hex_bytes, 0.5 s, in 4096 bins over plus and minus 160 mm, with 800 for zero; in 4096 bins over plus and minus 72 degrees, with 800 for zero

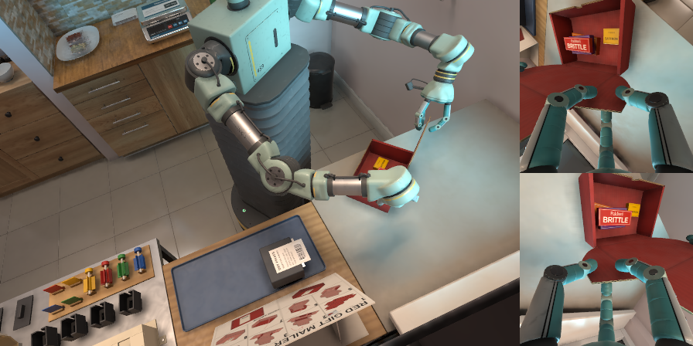R 281 831 457, 28 87 41, 82 -44 38, 31, tips 0 -24 147, 20 12 147, -20 12 146. L 435 832 705, -25 86 -44, -2 44 90, 32, tips 0 24 147, 21 -12 147, -20 -12 147. Base. Camera 1802, -13 82 56, 99 16 0

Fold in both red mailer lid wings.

800800800800800800DDD8008608037AA7C98008467D17FF80A800801800800800DE68007868017B582E8018448357FF800800800
